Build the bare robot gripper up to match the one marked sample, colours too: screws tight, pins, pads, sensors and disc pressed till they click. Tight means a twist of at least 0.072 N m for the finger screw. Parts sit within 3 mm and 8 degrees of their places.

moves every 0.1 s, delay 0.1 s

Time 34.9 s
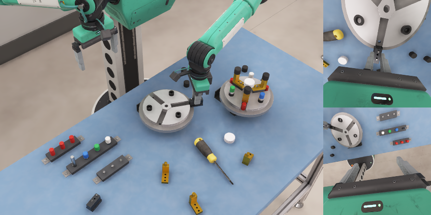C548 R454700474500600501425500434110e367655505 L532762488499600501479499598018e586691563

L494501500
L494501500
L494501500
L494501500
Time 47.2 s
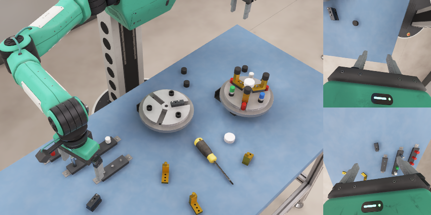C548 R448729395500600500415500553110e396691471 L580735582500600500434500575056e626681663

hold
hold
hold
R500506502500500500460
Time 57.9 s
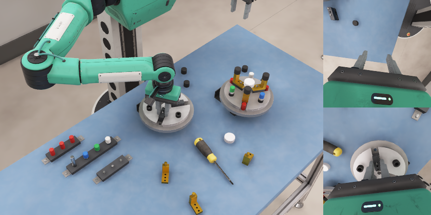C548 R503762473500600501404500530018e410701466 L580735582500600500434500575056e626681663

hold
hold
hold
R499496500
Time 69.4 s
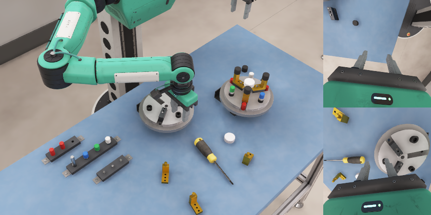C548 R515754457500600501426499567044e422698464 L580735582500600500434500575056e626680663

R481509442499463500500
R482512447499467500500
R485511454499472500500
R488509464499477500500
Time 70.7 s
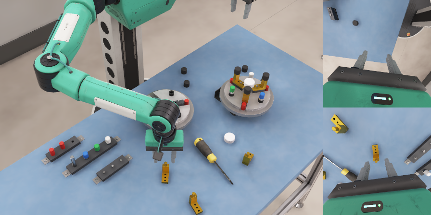C548 R504762424500600500400500502044e420701464 L580735582500600500434500575056e626680663

R501511500500504500500
R502520500
R501528500500502500500
R500530501
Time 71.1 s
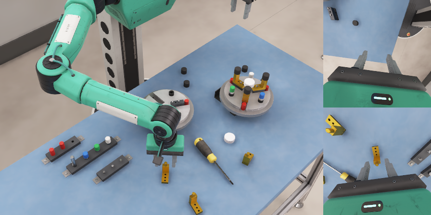C548 R505771423500600500400500506044e421705464 L580735582500600500434500575056e626680663

R500527501
R500519501
R499511501
R499504501
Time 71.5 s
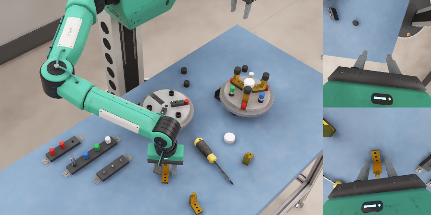C548 R505779423500600501400500507044e422708464 L580735582500600500434500575056e626680663

hold
hold
R499499501500501500460
R499499501500500500460
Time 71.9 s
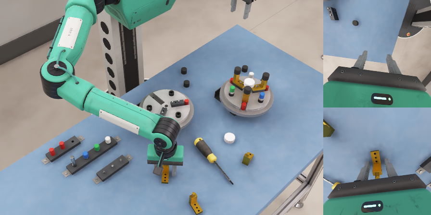C548 R505780423500600500400500507040e422709464 L580735582500600500434500575056e626680663

R500499501500500500471
hold
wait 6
R500491501
R500482503499501500500
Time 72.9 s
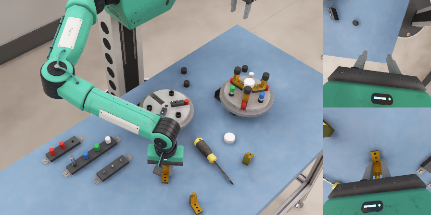C548 R505780423500600500400500507022e422709464 L580735582500600500434500575056e626680663

R502472513499507500500e498487499
R505465525500514500500
R509461540501522500500
R511463551501529500500
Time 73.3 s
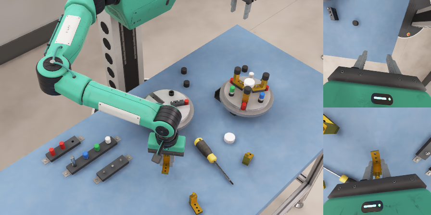C548 R507767431500600500402500522022e419703464 L580735582500600500434500575056e626680663

R512468557500533500500
R513472560501535500500
R514477562501536500500e509489499
R514481562501536500500
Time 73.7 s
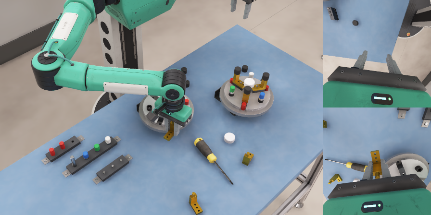C548 R512754455500600500425500566022e420698464 L580735582500600500434500575056e626680663

R512487558501534500500
R511493552501530500500
R509501542501524500500
R507506532501518500500
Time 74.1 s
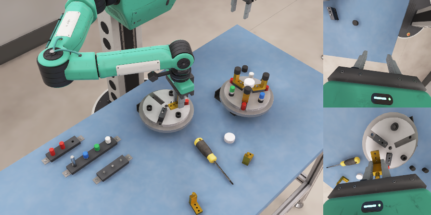C548 R517750477500600500460500592022e425696463 L580735582500600500434500575056e626680663

R503509519500511500500
R501509509500505500500
R500506503
hold
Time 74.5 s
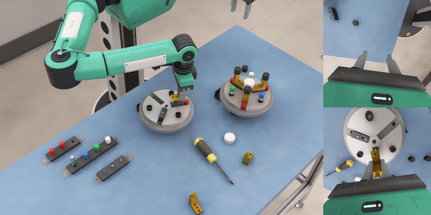C548 R519754486499600501478499598022e429698463 L580735582500600500434500575056e626680663

hold
hold
R499500501
R498502500
R498503500
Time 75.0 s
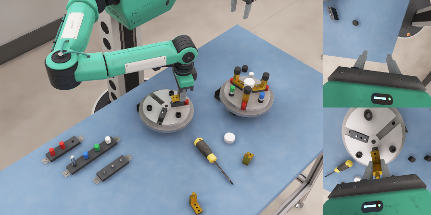C548 R519754486500600501478499598022e429698463 L580735582500600500434500575056e626680663

R498504500
R499504501
R499504501
R499504501
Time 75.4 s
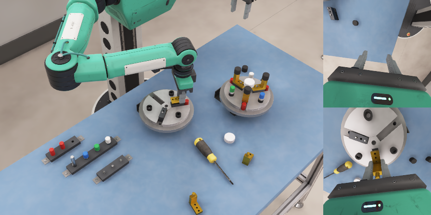C548 R519757486500600501478499598022e429699463 L580735582500600500434500575056e626680663

R499505501
R499504501
R499504500
hold
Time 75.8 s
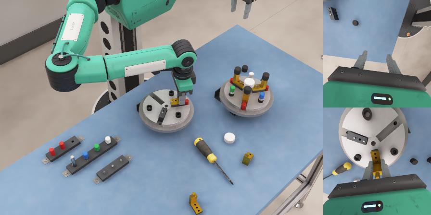C548 R519759486500600501478499598022e429700463 L580735582500600500434500575056e626680663

R499502500
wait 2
R499500501
R499499501500500500512
hold
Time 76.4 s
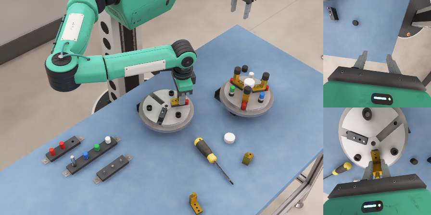C548 R519759486500600501478499598032e428700463 L580735582500600500434500575056e626680663

hold
hold
R499497501
R500491500
R500483500
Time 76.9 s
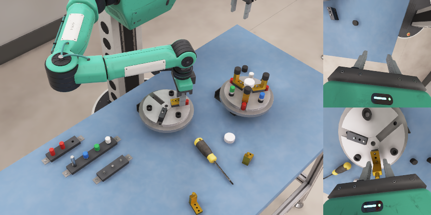C548 R519758486500600501478499598034e428700463 L580735582500600500434500575056e626680663

R501470501
R505461503500498500500e507479500
R524460507500494500500e528479500
R543465511500491500500e550482502
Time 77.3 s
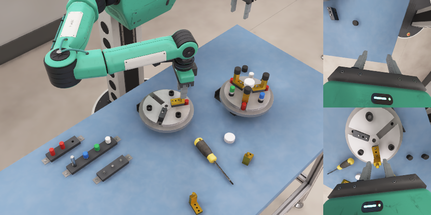C548 R520747486500600501477499597034e430695463 L580735582500600500434500575056e626680663

R556472513500489500500
R561477515499487500508
R562480518499486500500
R561484521500487499500
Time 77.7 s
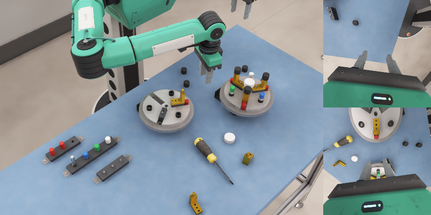C548 R546733492499600500459499591042e461687467 L580735582500600500434500575056e626680663

R560489525500486499500
R559494529499486499500
R556502534499486499500
R551512538500487499500
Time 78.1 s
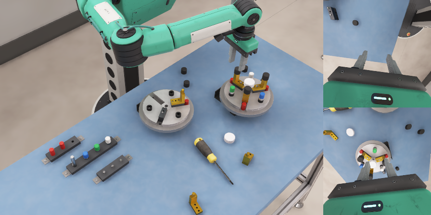C548 R573729503499600500441499581042e487685478 L580735582500600500434500575056e626680663

R545526537500488499500
R539538534499489499500
R532546528499491499500
R527548523500492499500
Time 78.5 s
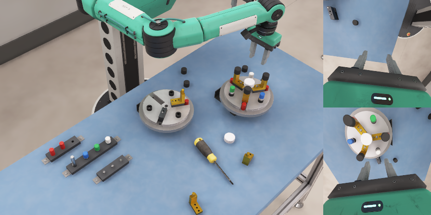C548 R592742519499600500428499569042e505692492 L580735582500600500434500575056e626680663

R519544517500494499500
R513535512500496499500
R508524507
R504514505500499499500
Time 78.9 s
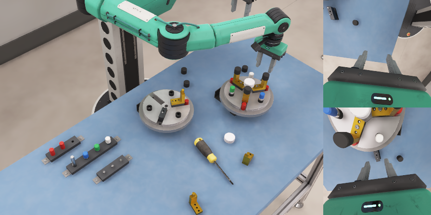C548 R601759526499600500423499563042e512701499 L580735582500600500434500575056e626680663

R500506502
hold
hold
hold
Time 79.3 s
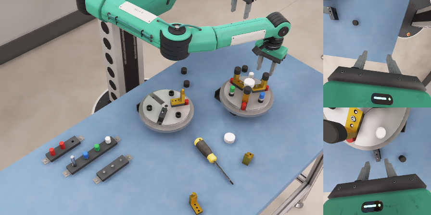C548 R602762527500600500422500563042e512702499 L580735582500600500434500575056e626680663

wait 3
R498499499
hold
R498499500
hold
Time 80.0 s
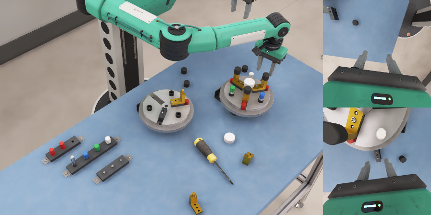C548 R601762526500600500422500563042e512702499 L580735582500600500434500575056e626680663

hold
R499507501500499500500
R499516501500498500500
R499526501500497500500
R499531501
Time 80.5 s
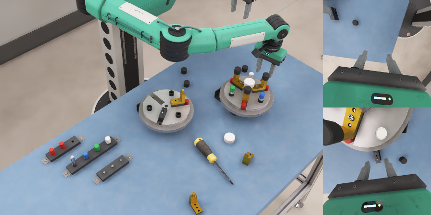C548 R601765527500600500421500562042e512704499 L580735582500600500434500575056e626680663

R498526501500499500500
R498515500
R498506501
R499501501
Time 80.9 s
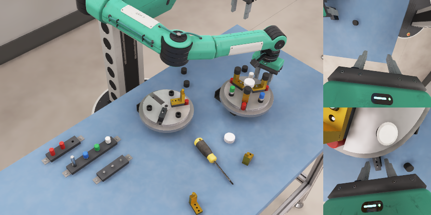C548 R601777527499600500420499560042e513710500 L580735582500600500434500575056e626680663

hold
R499498500500500499460
R498498500500500499460
R498499500500500500460
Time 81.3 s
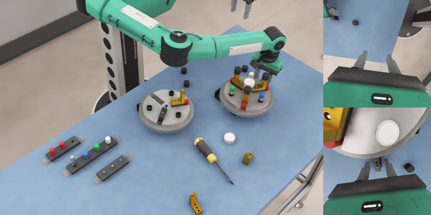C548 R602777527500600500420500560031e512710500 L580735582500600500434500575056e626680663

R499499500500500500479
hold
hold
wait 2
R498492500
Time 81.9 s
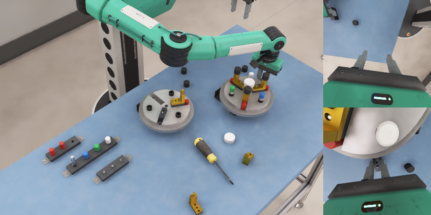C548 R602777527500600500420500560018e513710500 L580735582500600500434500575056e626680663

R498484500
R499469500
R498457500
R496447500500499500500
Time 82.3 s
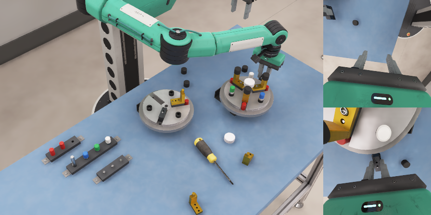C548 R602765527500600500420500560018e512703499 L580735582500600500434500575056e626680663

R492443499500498500500
R483442497500494500500
R471446495500490500500
R457456491500486501500
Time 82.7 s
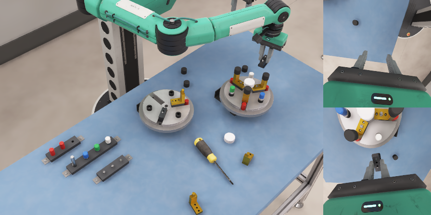C548 R595741526501600500415501553018e507691493 L580735582500600500434500575056e626680663

R446468489500482501500
R440481488501480500500
R436491488501479501500
R435498488500478501500
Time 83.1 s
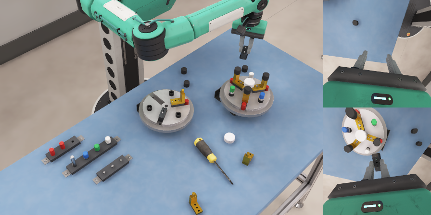C548 R574732521501600500405501530018e493687482 L580735582500600500434500575056e626680663

R436502488500478501500
R436505488500479501500
R436507488500479501500
R436510488501478501500
